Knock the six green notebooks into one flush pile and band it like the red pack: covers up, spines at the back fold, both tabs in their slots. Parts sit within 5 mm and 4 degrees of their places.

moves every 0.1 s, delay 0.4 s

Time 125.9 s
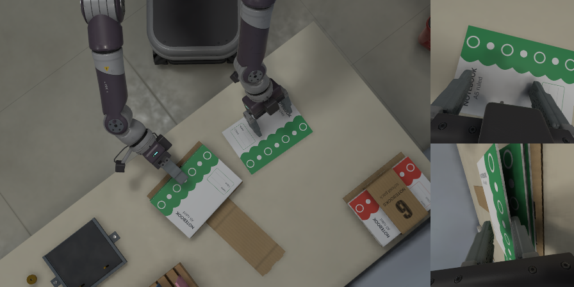C584 R479829262565545439467589531030e437769358 L536837305532584457421499439094e521735376

R487500513507500508500 L479505532
R486499517506500506513 L486504522503499502500
R486496522503499502500 L493504513
R486492527500497499500 L498503507
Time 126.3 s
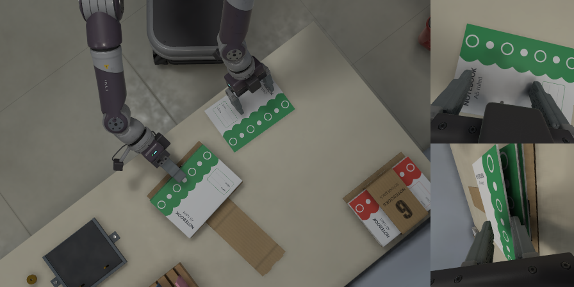C584 R476830265562554442461584537030e437765359 L524837321528587461420499439094e514729382

R485490531499496497500 L500498504
R484488532499495496500 L499491505501501499460
R485488533498495495500 L494479510501505491460
R487488535498494494500 L488472516502510481460
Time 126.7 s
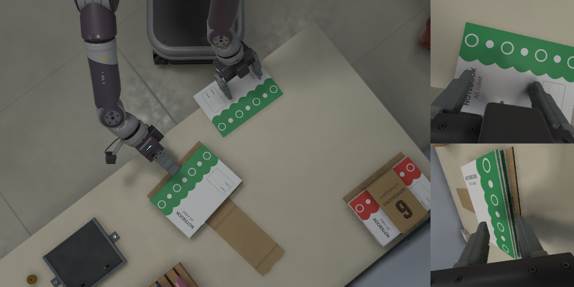C584 R470829272558561446456579542043e434756363 L519838328527589463421499439094e512727384

R490489537497492493500 L483481517503513474483
R493490537497491491500 L480493514504515470500
R497491537496489490500 L479500511504516469500
R501492538496487489500 L478502510503517469500
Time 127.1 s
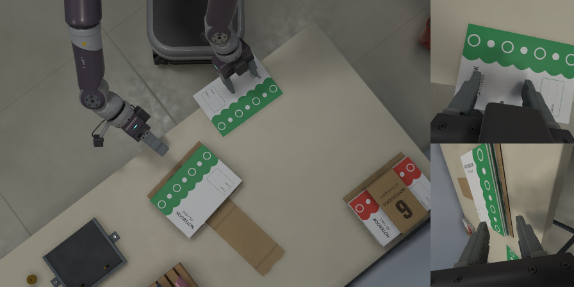C584 R465825283564557448457582538043e429749368 L518834329530588463419503441054e511725387

R503492540495487488500 L481504509503517469500
R504491541495486487500 L485505508503516469500
R505491541494486486500 L489507505503516469500
R505492540494486486500 L492508503503517469500
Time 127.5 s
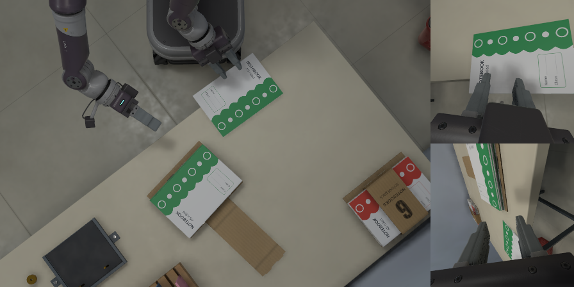C584 R461821300577545456464589527043e422744373 L509830336558570457419544462037e491731390

R504492540494486486500 L496509502503517469500
R505492539495486487500 L497510501503516469500
R510494535495486487500 L497510501503516469500
R516497528495486487500 L497510501503516471500
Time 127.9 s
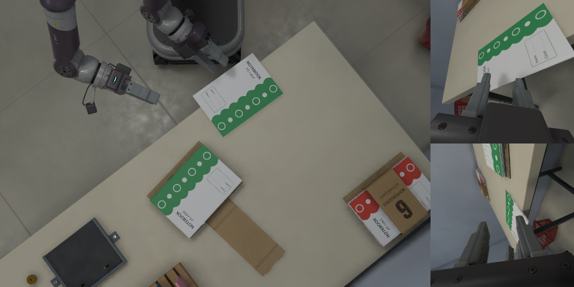C584 R462818317591527469477596514043e418747375 L502832339571542444440578482037e477747390

R519500517496489490500 L498509501503513476500
R518501507497493494500 L499507500502510483500
R512500502498497497500 L499503501501505491500
L500500501500502497500
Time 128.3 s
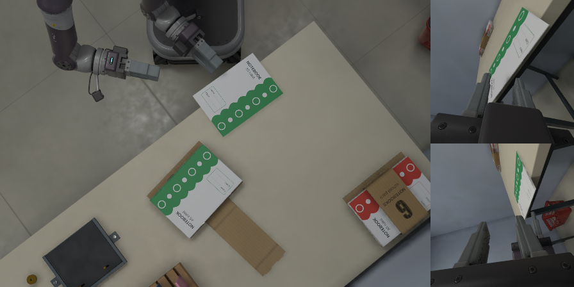C584 R464816331598511484490599505043e416751374 L501836339570515430474596495037e471761389

Re497496486
Re497496486
hold
hold
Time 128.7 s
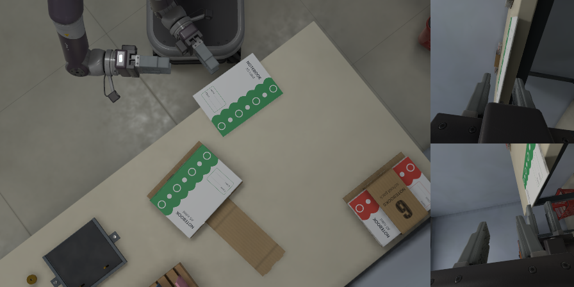C584 R471816335600500495500600500043e419757371 L499839339561500421500600500037e468772390

R502500501 L502500501
L503500501
hold
L502499500
hold
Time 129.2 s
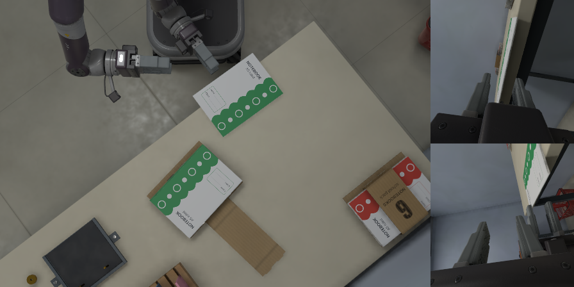C584 R471816335600500495500600500043e419757371 L500839339561500421500600500037e468772389

L501499501
L503499500
L508499496500501500500
L513499491500502500500
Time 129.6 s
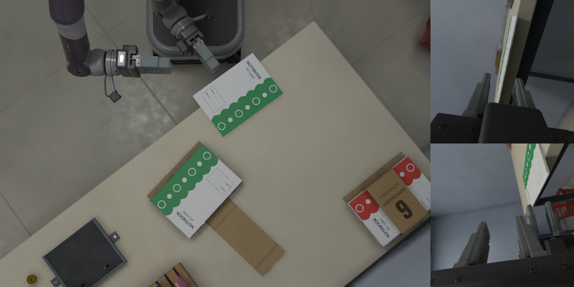C584 R471817335600500495500600500043e419757371 L500839339561500421500600500037e469772389

L515500487500502500500
L514500486
L511499488500501500500
L508499492
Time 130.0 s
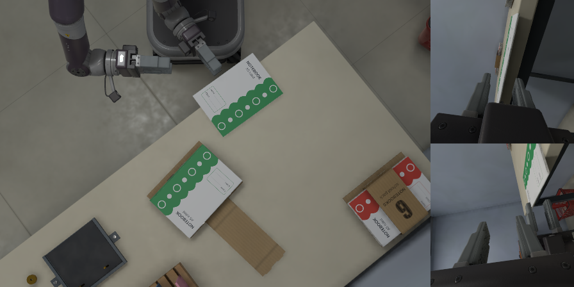C584 R471817335600500495500600500043e419757371 L503839336560500420500600500037e471771387

hold
L502499500
hold
hold
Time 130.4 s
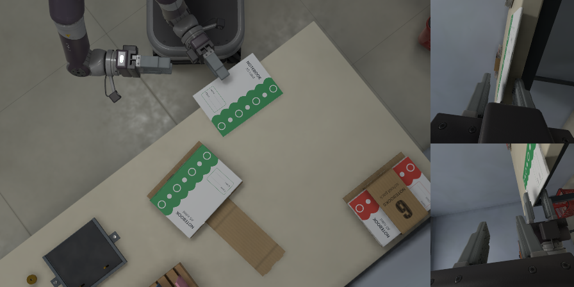C584 R471817335600500495500600500043e419757371 L508839331559500419500600500037e476772382

hold
hold
L500499501
hold
hold
L500500501500500500463
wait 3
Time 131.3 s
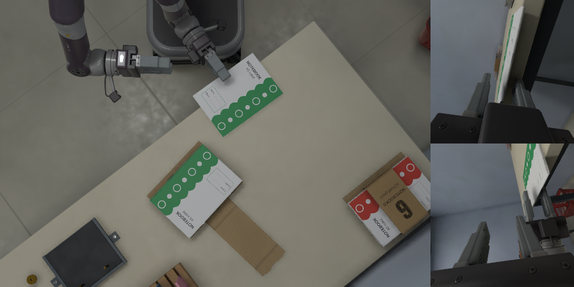C584 R471817335600500495500600500043e419757371 L508839331559500419500600500037e476771382

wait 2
L501490501
L501480498500502500500
L502468484500509500500
L502460470499518500500
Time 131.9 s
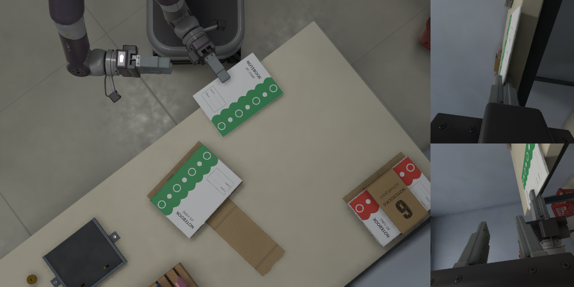C584 R471817335600500495500600500043e419757371 L507839331559500419500600500003e476772382

L502463465499525501500
L499470467500528501500
L496477472500529500500
L494482477500530500500
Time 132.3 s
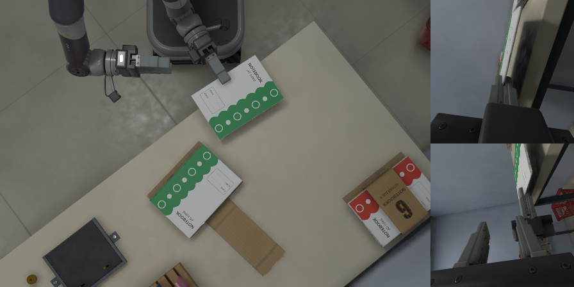C584 R471817335600500495500600500043e419757371 L508827324548500412500600500003e483760380

L493490485500530501500
L493495491500530501500
R501499501 L494498497499531501500
L496499500499531501500
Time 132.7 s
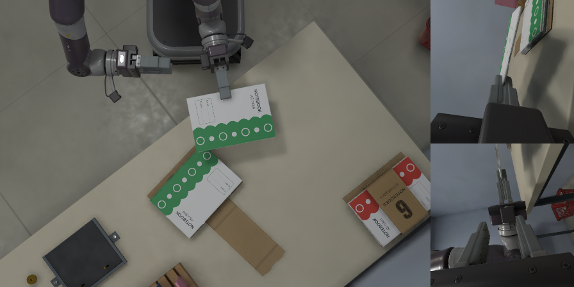C584 R471817335600500495500600500043e419757371 L506817311508500400500600500003e503749373

L501499505500530501500
L506499511500530500500
L512499516499530500500
R502499501500499500500 L519499520499530501500
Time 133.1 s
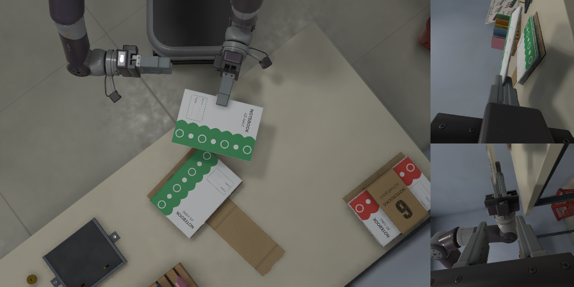C584 R472817335600500495500600500043e419757371 L504816309465500406500600500003e524748369

R511499498500497500500 L528499526500530501500
R522499495500494500500 L537499532500530500500
R532499492500490500500 L545500537500528500500
R539499490500488500500 L548501539500525500500
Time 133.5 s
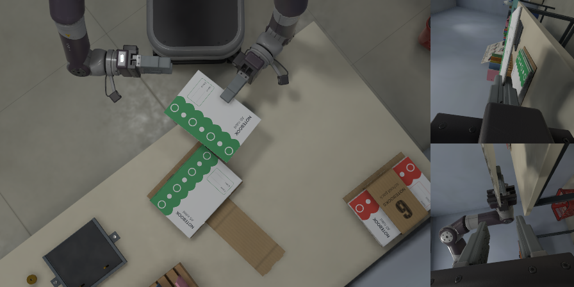C584 R472817335600500495500600500043e420757371 L508816315429499429499600499003e546750370

R542500488500487500500 L541500534500520500500
R540500489500488500500 L529500526500514500500
R532499491500490500500 L515499514499508500500
R523499494499493500500 L504499505
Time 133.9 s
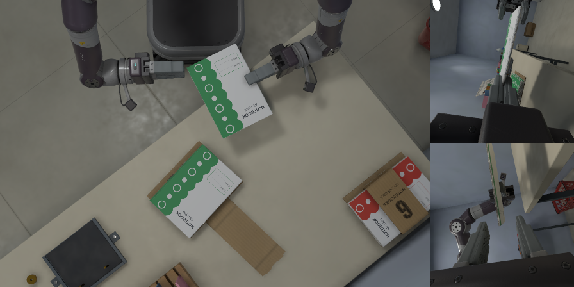C584 R485816331600500509500600500043e428761367 L526816329407500462500600500003e565754376

R512499497
hold
hold
hold
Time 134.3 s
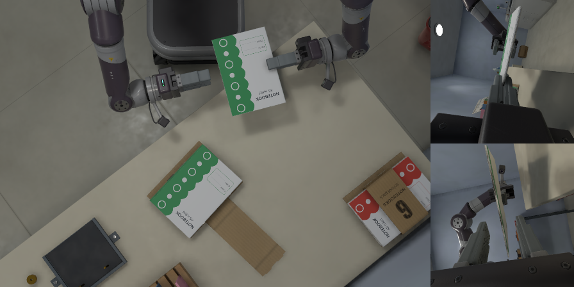C584 R499816327597500524500600500043e438769363 L534816336403500475501600500003e571757378

hold
hold
R498499501
R497499501 L498498501
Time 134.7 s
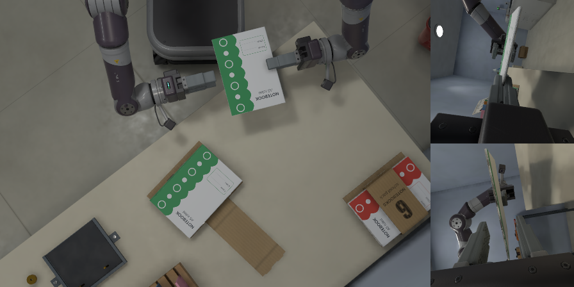C584 R500816327597500524500600500043e439769362 L534816336403500475500600500003e571757378

R497499501
L498499501
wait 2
R511499502
R521499504
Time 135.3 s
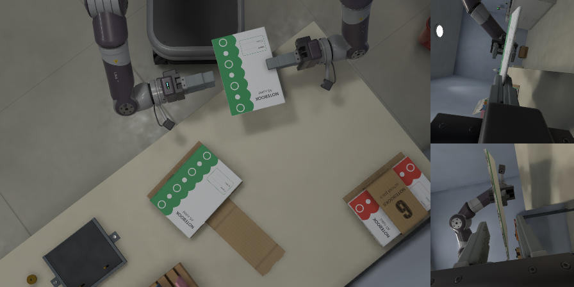C584 R499816327597500524500600500043e438769362 L534816336403500475501600500003e571757378

R524499505
R520499506 L499499501500500501500
R511499504
hold
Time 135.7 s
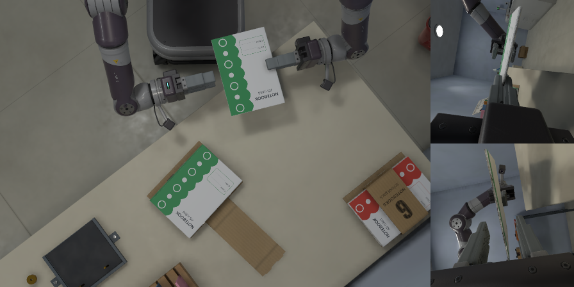C584 R503816327597500524500600500043e441769363 L533816336403500475501600500003e571757378

L499498501
hold
R499499501500500500460
R499499501500500500460
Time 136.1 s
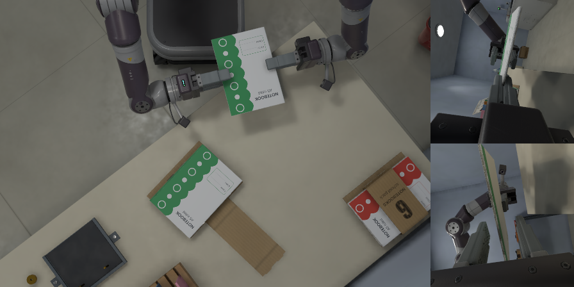C584 R510817328597500524500600500043e445769363 L534816336403500475500600500003e571757378

R499499501500500500460
R499499501500500500487
hold
hold
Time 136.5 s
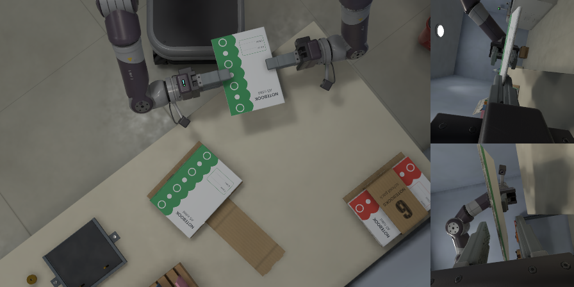C584 R510817328597500524500600500028e445769363 L534816336403500475500600500003e571757378

hold
hold
L499498501500500501539
hold
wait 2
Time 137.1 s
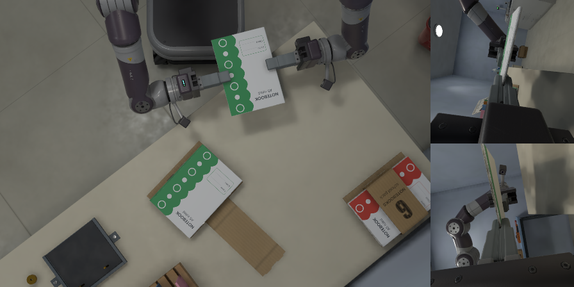C584 R510816328597500524500600500002e445769363 L534816336403501475501600500003e571757378

L503499502
L511499504
R496498494500503500500 L520499507
R492498482501508502500 L526499508
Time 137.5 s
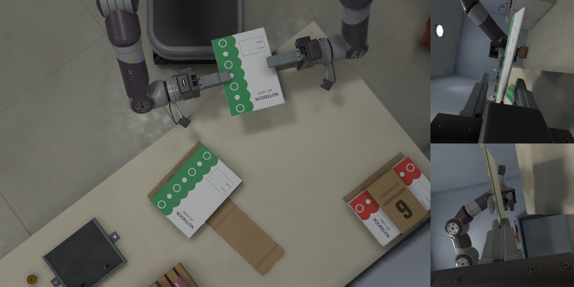C584 R510817328597500524500600500002e445769363 L534816336403500475500600500042e571757378

R485498466502516506500 L522499507
R478498450502524509500 L510499504
R472497441502528510500
R470497437502529510500
